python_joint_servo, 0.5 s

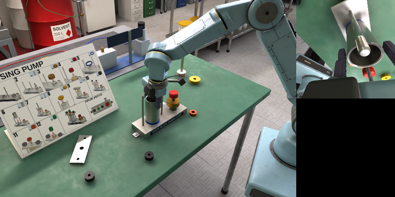R joints -4 31 20 96 -30 64 -51, 556 161 128, 0 0 -100, 88 -47 0, 67. Torso joints 515. Base. Camera 241 816 693, 38 -71 -59, -88 -48 0
arm.servo_j([-0.079, 0.545, 0.341, 1.673, -0.520, 1.123, -0.884])
arm.gripper.move(0.067)
torso.move(0.515)
base.move(0.000, 0.000, 0.000)

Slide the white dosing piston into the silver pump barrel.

arm.servo_j([-0.029, 0.456, 0.342, 1.563, -0.549, 1.355, -1.035])
arm.gripper.move(0.059)
